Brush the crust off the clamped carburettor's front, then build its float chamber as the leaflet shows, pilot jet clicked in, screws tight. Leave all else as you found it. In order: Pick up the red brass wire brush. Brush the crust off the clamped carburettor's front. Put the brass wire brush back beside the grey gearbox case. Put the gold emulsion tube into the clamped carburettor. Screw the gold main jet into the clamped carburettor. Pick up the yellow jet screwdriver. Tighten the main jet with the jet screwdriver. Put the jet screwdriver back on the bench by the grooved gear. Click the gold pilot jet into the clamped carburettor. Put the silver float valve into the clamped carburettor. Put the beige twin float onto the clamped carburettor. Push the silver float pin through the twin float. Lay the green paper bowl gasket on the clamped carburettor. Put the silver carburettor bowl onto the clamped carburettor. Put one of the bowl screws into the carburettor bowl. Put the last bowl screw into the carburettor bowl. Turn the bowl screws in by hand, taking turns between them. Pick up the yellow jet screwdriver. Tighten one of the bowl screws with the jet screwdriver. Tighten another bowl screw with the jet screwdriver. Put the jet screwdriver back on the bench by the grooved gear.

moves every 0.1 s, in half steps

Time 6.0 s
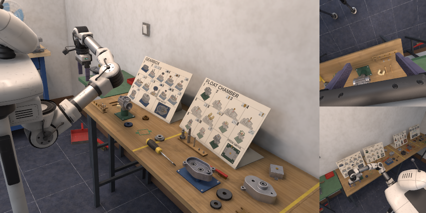C525 R404633606499600500446499584110e453603535

hold
E490502
E464506
E431511
E405516
E397517
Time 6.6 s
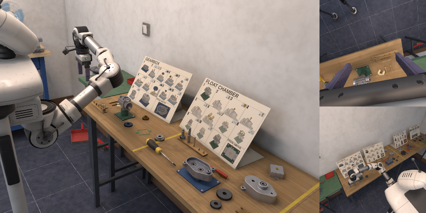C525 R404633606499600500446499584110e453603535

E413515
E444509
hold
hold
hold
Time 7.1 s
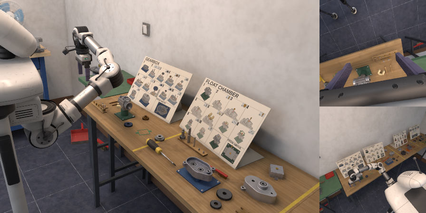C525 R404633606499600500446499584110e453603535

hold
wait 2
R500498500
R500490500e500490500
R500476500e500476500
R500460500e500462500
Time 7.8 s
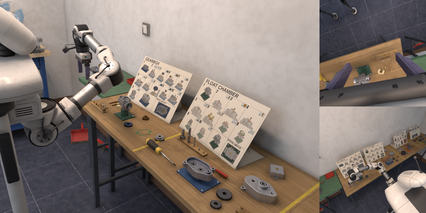C525 R404630606499600500446499584110e453601535

R500450500e497454500
R500446500e497452500
R500450500e497454500
R500456500e500456500
R500458500e500456500
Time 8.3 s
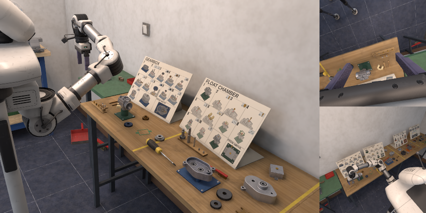C525 R404618606499600500446499584110e453589535

R500458500e500456500
R500458500e500458500
R500458500e500458500
R500460500e500458500
R500460500e500458500
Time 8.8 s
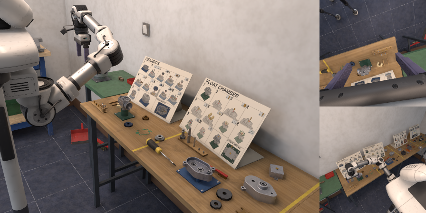C525 R404607606499600500446499584110e453578535

R500464500e502460501
R500472500e504464501
R500486500
hold
hold
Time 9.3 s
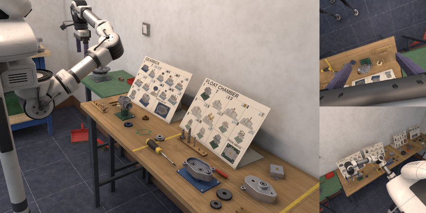C525 R404602606499600500446499584110e453572535

hold
hold
hold
R500500500 B502498500
B507493502
B516486504
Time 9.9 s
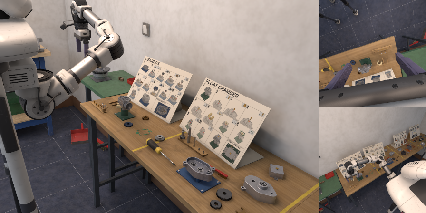C525 R404602606500600500446499584110e454572535

B525478507
B533471508
B539465510
B543461511
B546459512
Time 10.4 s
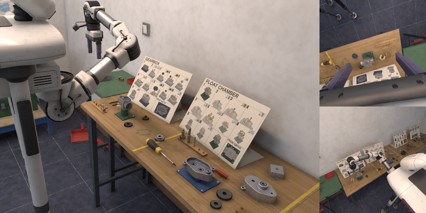C525 R420602604500600500444499583110e474572535

B547458512
B546459512
B544461512
B540465510
B534470509
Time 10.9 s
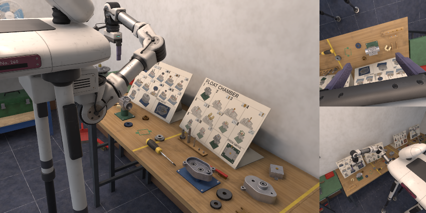C525 R446602602499600500440499580110e500572535

B526476507
B518483505
B510491502
hold
hold
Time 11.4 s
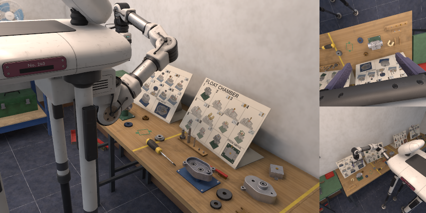C525 R455602602499600500439499579110e510572536

hold
hold
hold
hold
hold
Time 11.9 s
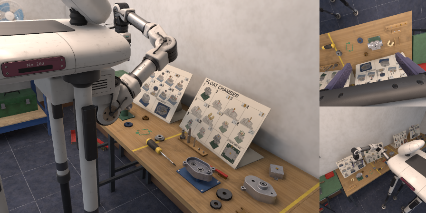C525 R454602602499600500439499579110e510572536

R525500487499520499500
R553500475498542496500
R578500465498562496500
R586500459498572496500
R590502455497576494500e545496436
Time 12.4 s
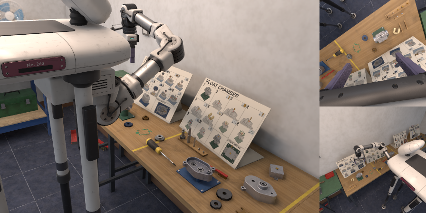C525 R466602597501600499467501594110e517569525

R591506453497576494500e545508441
R587510452497574494500
R584512452498576493500
R581512449500576492500
R582516448500576492500e531508436
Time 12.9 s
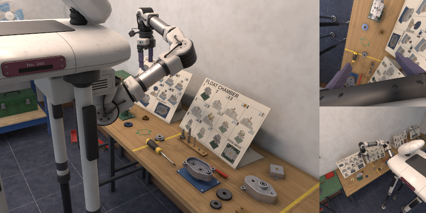C525 R489604584505600495539503592110e526568508

R581518447500576492500e531516439
R579522445500576492460
R578522444499576489460
R575524441501574487460e516504428
R574528440502574489500e521518432
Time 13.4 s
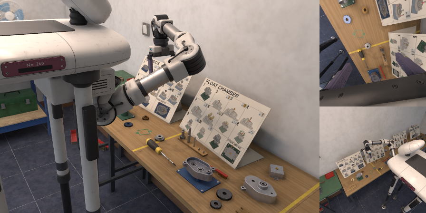C525 R508609571508599491584498554110e532569490

R574532440502574489460e515514430
R573532437502576489460e503500425
R569532436504576487460
R566536433505576486461e502510426
R566540430503574484500e508526432
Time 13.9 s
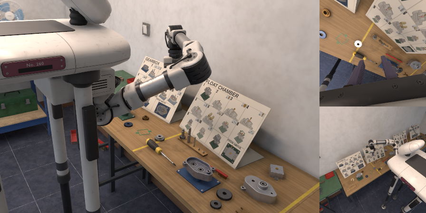C525 R526617555511599488599488491041e533571472

R566542430505574486500e504524430
R565544429506574484500
R560544428506574484500
R557546425505574483500e486506436
R559550424506574484500e495534434
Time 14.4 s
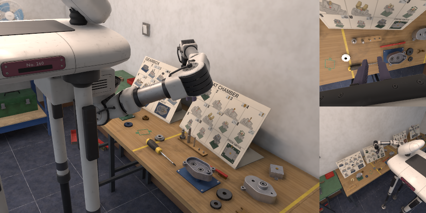C525 R543629535515597483566478428024e532575455

R557554422508574483500e495542434
R557556419509574481500
R553556418508574480500
R550558418508572480500
R550562418509572481500
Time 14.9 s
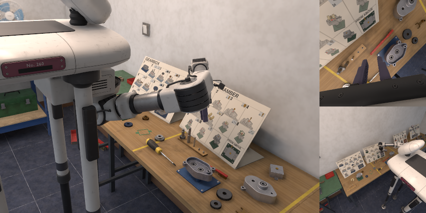C525 R556642517518596480512478403024e528582439

R550566415510572480500
R548568411512572478500
R544570413512572478500
R541570416512570478500e479538451
R536568425510564480500
